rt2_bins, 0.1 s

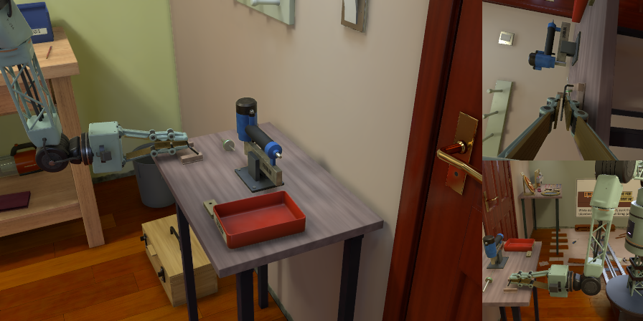R 836 552 47, 99 -15 -5, -5 0 -100, 11. Base. Camera 538 -681 672, 32 81 -48, 92 -38 -3

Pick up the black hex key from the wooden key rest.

0 127 128 127 128 132 128 239 128 128 128
